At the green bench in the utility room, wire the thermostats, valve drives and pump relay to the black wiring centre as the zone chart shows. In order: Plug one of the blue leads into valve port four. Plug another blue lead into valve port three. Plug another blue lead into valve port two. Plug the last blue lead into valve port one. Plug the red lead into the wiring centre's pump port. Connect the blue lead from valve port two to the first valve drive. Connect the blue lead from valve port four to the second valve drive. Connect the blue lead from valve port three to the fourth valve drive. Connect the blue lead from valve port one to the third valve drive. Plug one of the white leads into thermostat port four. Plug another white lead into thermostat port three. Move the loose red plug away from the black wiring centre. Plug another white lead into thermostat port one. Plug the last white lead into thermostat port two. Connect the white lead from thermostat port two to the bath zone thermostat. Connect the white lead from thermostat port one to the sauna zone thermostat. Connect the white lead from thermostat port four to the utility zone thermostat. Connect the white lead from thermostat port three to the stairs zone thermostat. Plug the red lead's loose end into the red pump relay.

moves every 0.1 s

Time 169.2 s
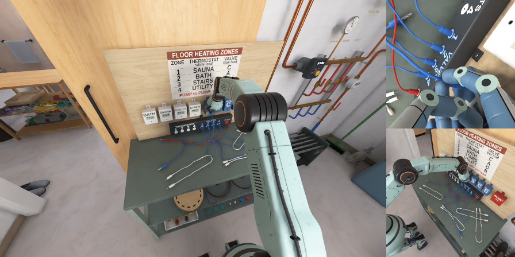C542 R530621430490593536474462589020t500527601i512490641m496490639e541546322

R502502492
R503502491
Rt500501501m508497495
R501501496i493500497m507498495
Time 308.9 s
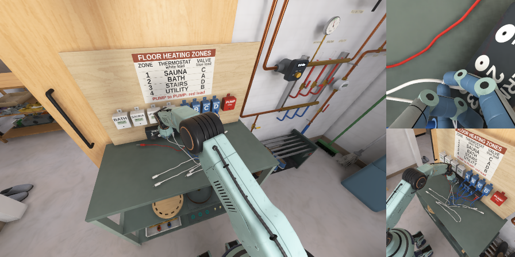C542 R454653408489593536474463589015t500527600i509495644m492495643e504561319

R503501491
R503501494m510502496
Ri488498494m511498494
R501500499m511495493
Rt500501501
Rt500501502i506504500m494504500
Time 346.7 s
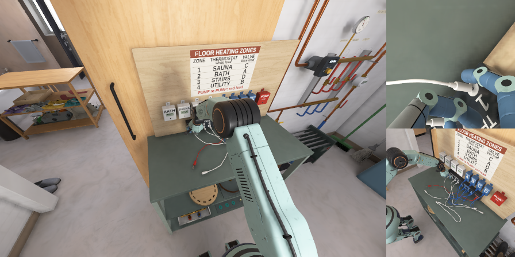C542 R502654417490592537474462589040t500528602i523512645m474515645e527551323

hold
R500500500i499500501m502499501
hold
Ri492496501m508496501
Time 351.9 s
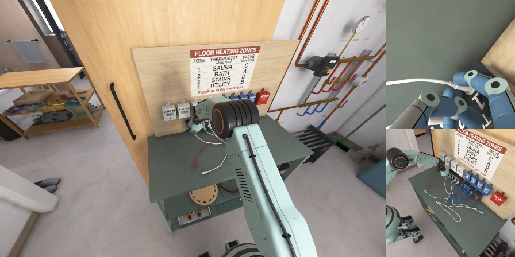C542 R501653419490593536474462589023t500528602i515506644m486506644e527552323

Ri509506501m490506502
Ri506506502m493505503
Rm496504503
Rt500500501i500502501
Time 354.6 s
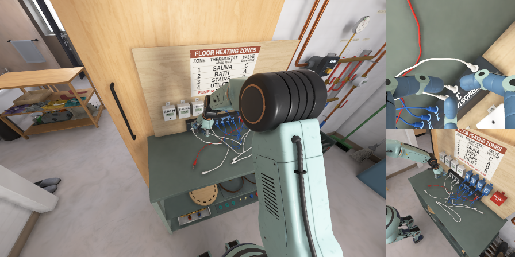C542 R513627397482592534457462582026t500480631i519511633m481511633e536527303

R528460486500478501500
R532468484501474502500
R536479482501470501500
R538489481500468501500
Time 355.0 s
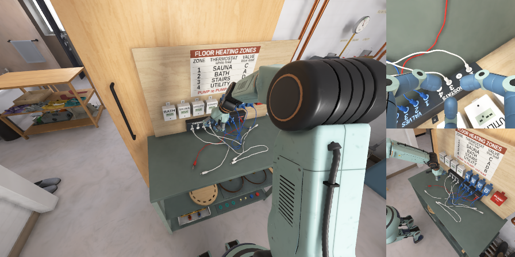C542 R527615389469592525429460558028t500478632i519511633m481511633e544521295

R537497481500468501500
R537500481500468501500
R538501480500468501500
R537502481500469502500
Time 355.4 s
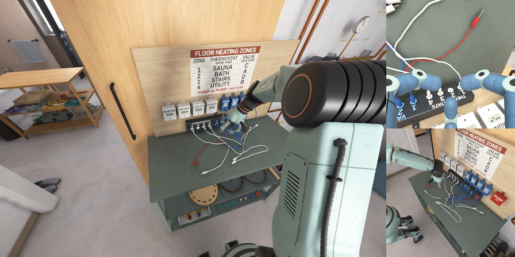C542 R543614380459591509411458519028t500478632i519511633m481511633e552522296

R536505481500469501500
R535517482499470501500
R532530483499472501500
R525541487499478501500
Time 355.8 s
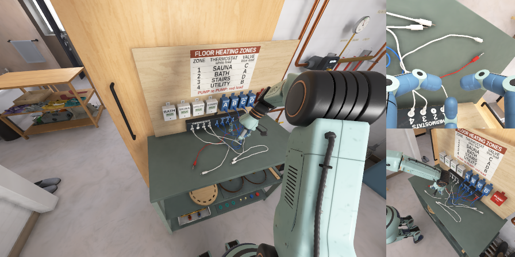C542 R557623372457590490412456480028t500478632i519511633m481511633e559527303

R516547491500485500500
R511551493500490499500
R510552494500491500500
R509550495500492500500
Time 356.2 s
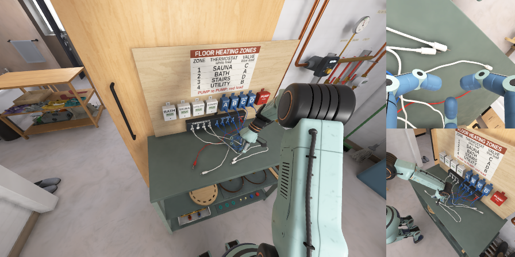C542 R562646369459589483417455466028t500479632i519511633m481511633e564537313

R509546495500493500500
R507535496500494499500
R505525497501496499500
R502512498
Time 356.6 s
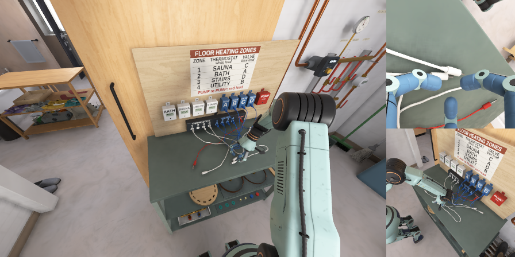C542 R565659367460590480420456460028t500479632i519511633m481511633e566545319

R500503499500500500500
hold
hold
R500500500t500507503
Rt500508507
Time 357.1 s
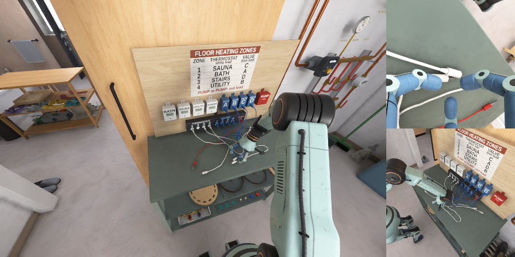C542 R565660367460590480420456460027t500480633i519511633m481511633e567545319

Rt500514499
Rt500520490
Rt500520489
Rt500518488
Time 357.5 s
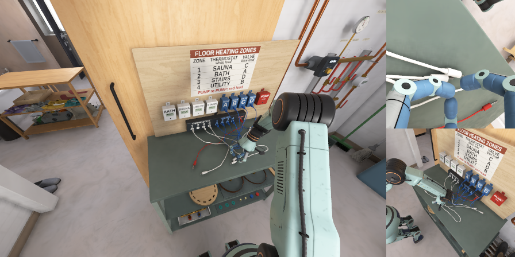C542 R565660367460590480420456460015t500497630i519511633m481511633e567545319

Rt500517486
Rt500516485
Rt500514484
Rt500511485
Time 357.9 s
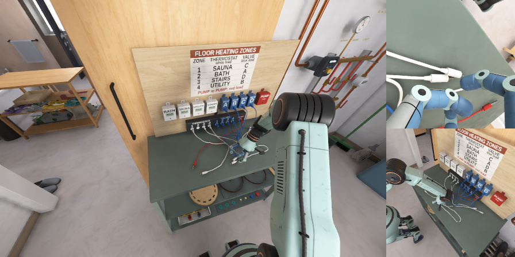C542 R565660367460590480420456460027t500521611i519511633m481511633e567545319

hold
Rt500504494
R501501500
R505505498t500501500
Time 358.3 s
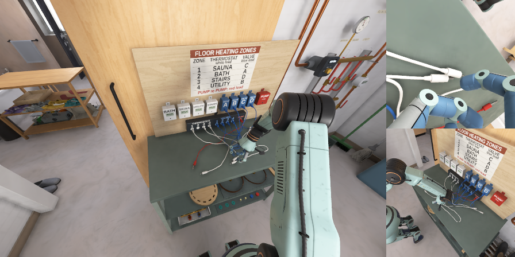C542 R565660367460590480420456460032t500528601i519511633m481511633e567545319

R510510496500501500500
R511514495t500500502
R509515496501501499500
R506513497t500500501
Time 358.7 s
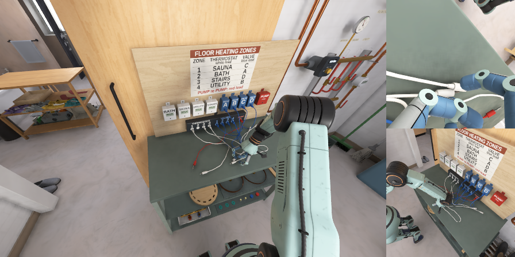C542 R569665365460590481419456461032t500528602i519511633m481511633e569548320

R503511496
R504508492
R506504489
R506500487
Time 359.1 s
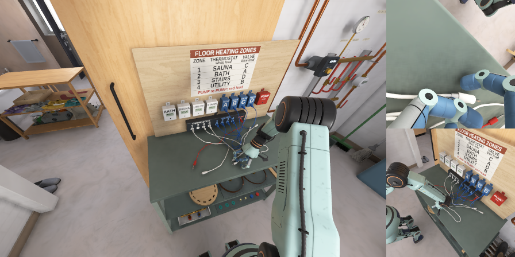C542 R571668362461590482419457461032t500528603i519511633m482511632e571548320

R504497488
R499492494
R492487500
R487487500
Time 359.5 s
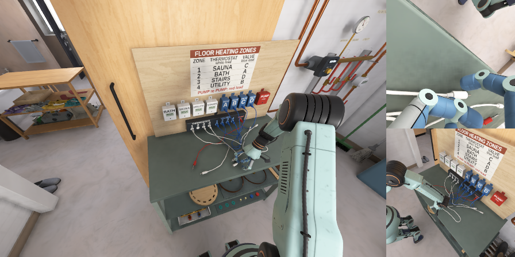C542 R570665359461590482419457461032t500528602i519511633m481511633e570545318

R487490498
R492495498
hold
R500500500
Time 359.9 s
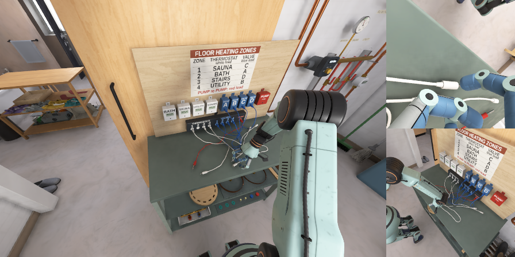C542 R567662359461590481419457461032t500528603i519511633m481511633e568542317

hold
hold
hold
hold
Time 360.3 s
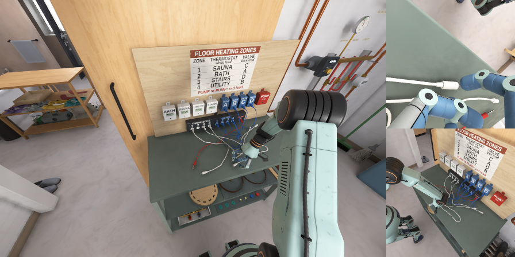C542 R567662359461590481419457461032t500528602i519511633m481511633e568542317

hold
R497503504499497501500
R494507508499495501500
R494510507500495500500
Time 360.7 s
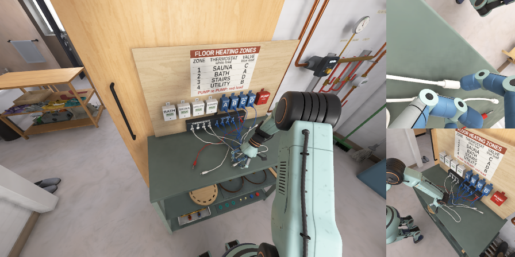C542 R566664360461590479421456458032t500528603i519511633m481511633e567544319

R495511504500497500500
R498510502
R500509501
R500505500
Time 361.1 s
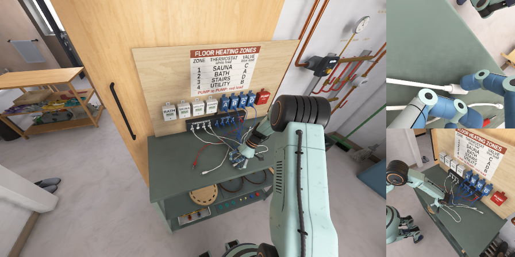C542 R565668362461590478422456456032t500528603i519511633m481511633e567548321

R500502500
hold
hold
hold
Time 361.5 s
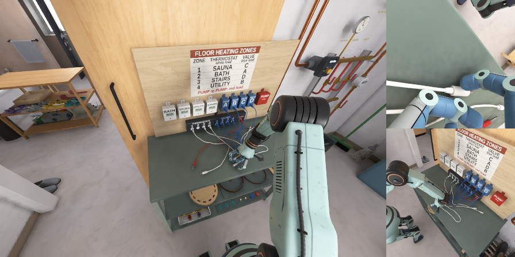C542 R565669362461590478422456456032t500528602i519511633m481511633e567548321

hold
hold
hold
hold
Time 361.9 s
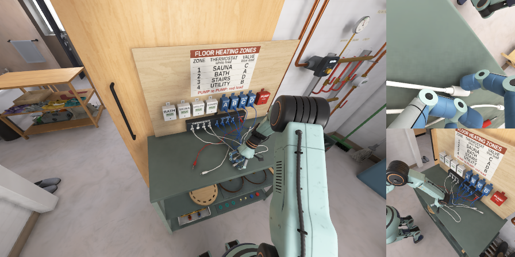C542 R565669362461590478422456456032t500528603i519511633m481511633e567548321

hold
hold
hold
hold
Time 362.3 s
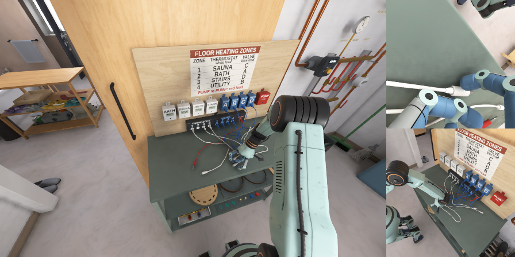C542 R565669362461590478422456456032t500528602i519511633m481511633e567548321

Ri494496502m506496502
hold
Ri492495499m507495500
Ri491493496m508494498
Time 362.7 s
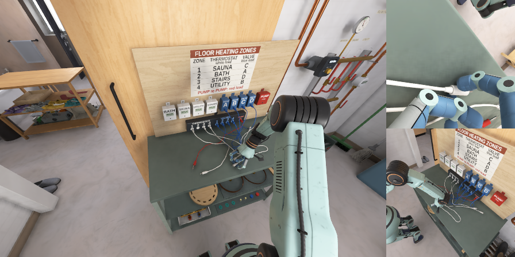C542 R565668362461590478422456456025t500528603i514509635m486509634e567548321

Ri491493495m509493496
Rm509492495
Rt500500498m509493494
Rt500499497i492498496
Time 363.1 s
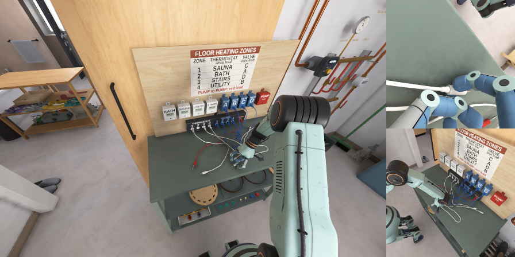C542 R565668362461590478422456456020t500528602i512504633m488505634e567548321

hold
Rm509496495
hold
Rt500500501
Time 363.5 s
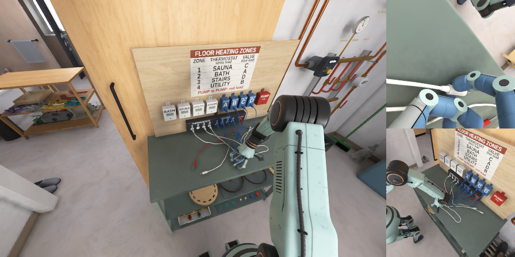C542 R565668362461590478422456456019t500527600i512504633m488504633e567548321

Ri492498496
Rt500501502m508497495
hold
hold
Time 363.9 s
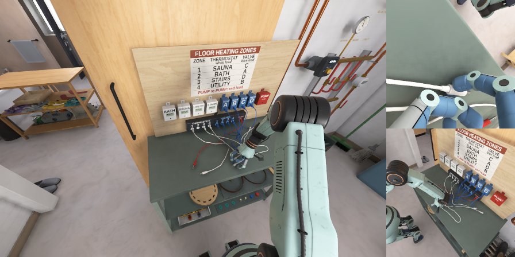C542 R565668362461590478422456456020t500528602i512504633m488504633e567548321

R501497500
R501491500
R500486500t500499498
R500484500m508497495
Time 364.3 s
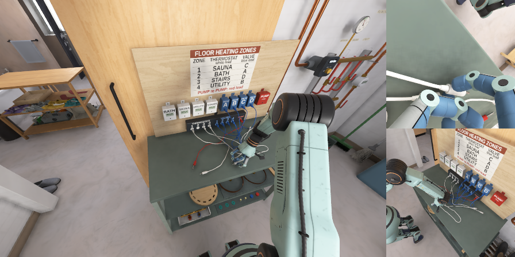C542 R565664361461590478422456456019t500528601i512503633m488503633e567546320

R500486500t500500499
R500488500
R500493500t500500501
Rt500500502
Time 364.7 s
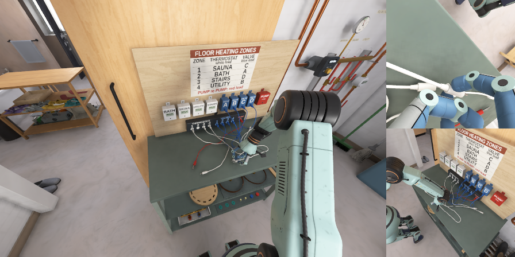C542 R565660361461590478422456456019t500528600i512503633m488501633e566543318

hold
hold
R498491503500502500500
R495482505500504500500
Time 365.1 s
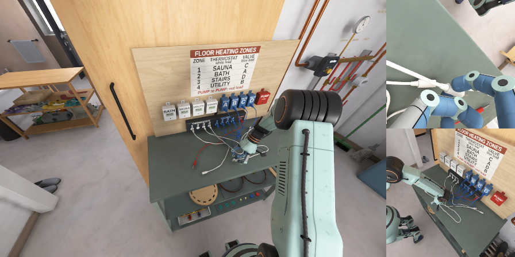C542 R564657362461590479421456458019t500528602i512503633m488501633e566542317

R492471507500507500500
R490464509500509500500
R490461511500510499500
R490460512500510500500
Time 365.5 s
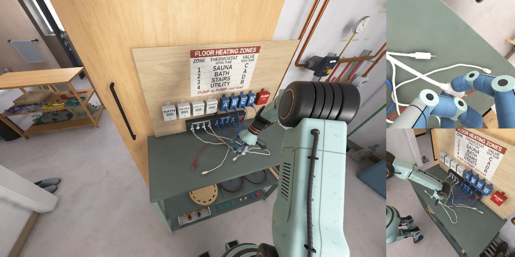C542 R560642367460590485415457469019t500528602i512503633m489501633e563535311

R489460512500510500500
R488461512500512500500
R485463515500515500500
R482468518500517499500
